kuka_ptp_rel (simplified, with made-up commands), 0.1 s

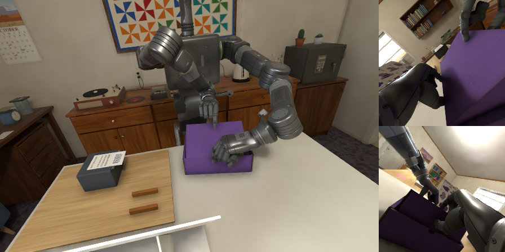R joints 106 -14 -132 119 40 -115 153, 409 9 118, 67 -14 -73, 71 -15 69, 18, tips 14 23 124, 16 68 125, 6 44 66, -10 41 59, -21 40 54. L joints 75 14 -81 42 136 -71 -89, 549 -7 61, -7 -37 -93, 19 91 -37, 25, tips 15 -19 125, 15 -74 125, 7 -43 74, -10 -40 66, -22 -39 59. Torso joints 339. Base. Camera 976 -146 458, -87 9 -49, 16 98 -10

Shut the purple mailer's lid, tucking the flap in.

R: GRIP(2.9)
R: SET_thumb({thumb_x 0.2, thumb_y -0.2, thumb_z 0.9})
R: SET_index({index_x 0.2, index_y -0.7, index_z -1.0})
R: SET_middle({middle_x 0.0, middle_y 0.5, middle_z -1.5})
L: GRIP(24.6)
